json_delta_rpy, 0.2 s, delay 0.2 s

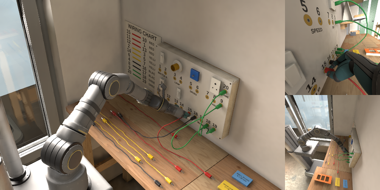R 667 36 130, 79 -1 -61, 0 -100 0, 0, tips 11 32 103, 13 50 104, 5 37 53. Base. Camera -183 -690 993, 52 64 -57, 77 -63 0

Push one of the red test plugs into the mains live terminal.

{"arm": {"position": {"x": -0.5, "y": -0.2, "z": -0.2}, "grip": 0.04, "thumb": {"thumb_x": -0.6, "thumb_y": -2.8, "thumb_z": 0.5}, "index": {"index_x": -0.1, "index_y": 3.0, "index_z": 0.4}}}
